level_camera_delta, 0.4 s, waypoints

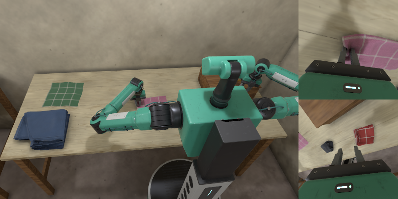R 637 918 937, -17 98 2, 97 18 -18, 39. L -45 1156 1010, 4 100 1, 98 -4 19, 16. Base. Camera 1169, 3 74 67, 100 -3 0

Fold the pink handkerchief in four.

R500500500 L505505500500501499492 B500500500
